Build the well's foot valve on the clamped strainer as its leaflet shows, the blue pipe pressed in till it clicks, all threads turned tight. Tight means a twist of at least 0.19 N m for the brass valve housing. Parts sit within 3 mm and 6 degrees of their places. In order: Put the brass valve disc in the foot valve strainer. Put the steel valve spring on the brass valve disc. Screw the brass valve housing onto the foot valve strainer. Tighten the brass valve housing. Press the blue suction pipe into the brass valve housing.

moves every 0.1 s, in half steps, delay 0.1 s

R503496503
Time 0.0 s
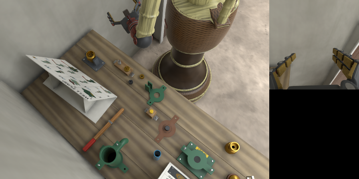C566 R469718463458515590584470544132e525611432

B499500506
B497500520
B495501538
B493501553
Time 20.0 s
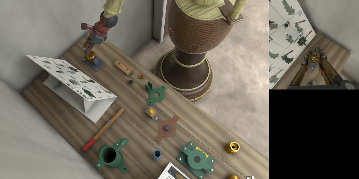C566 R419758426442581499499500600018e512614453

R502506504
R502508504
R502508504
R501508502
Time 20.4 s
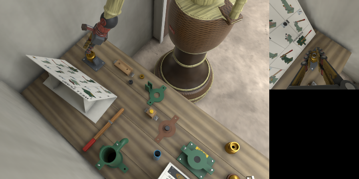C566 R419760426442581499499500600018e511616452

R502510504
R502510504
R502508504500500500500
R501506502
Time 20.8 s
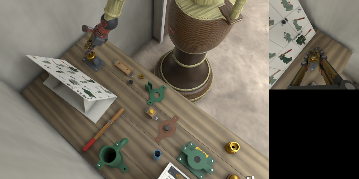C566 R419762426442581499499500600018e511618452

R503508503
R503510503
R503508503
R501504502
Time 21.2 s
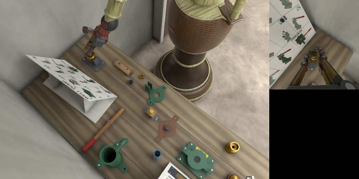C566 R419765426442582500499500600018e510620452

hold
hold
hold
R502498504500500500510
R502498504500500500508
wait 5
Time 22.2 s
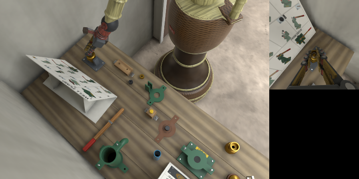C566 R419765426442582500499500600018e510620451

hold
hold
hold
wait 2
R501470502500500500540
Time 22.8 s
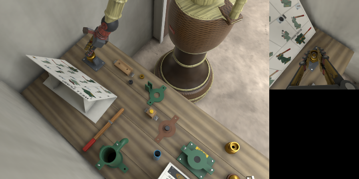C566 R419766426442582500499500600026e510620451

R504444500500500500540
R522428485498496501540
R548440471500494500540
R572462451500490500540
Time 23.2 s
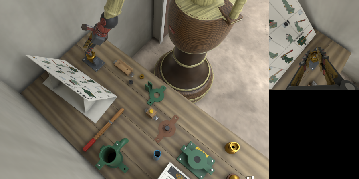C566 R420757425442582499498500600027e513613452

R587486440500488500540
R595500434500488500540
R595500434500488500540
R593498435499486498540
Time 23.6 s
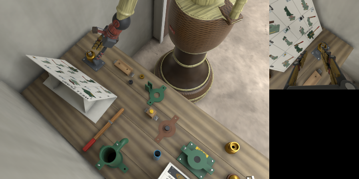C566 R436753413442581495491500600058e524608449

R594496437499486498538
R594496437499486498500
R595498434499486498500
R595498434499486498500
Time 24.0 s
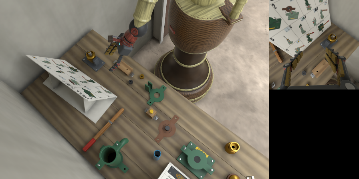C566 R456753400443581490482500598094e534606443

R593498435500488500500
R593498435500488500500
R592496433499486498500
R593496435499482498500e538498467
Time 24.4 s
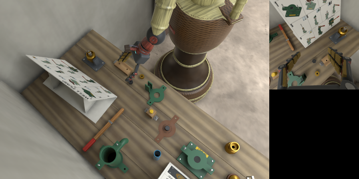C566 R475753386444581485474499596105e544605437

R593496435499478498500e539498469
R595498434499476498500e540502473
R594498432497474499500e539504475
R595498434497474499500
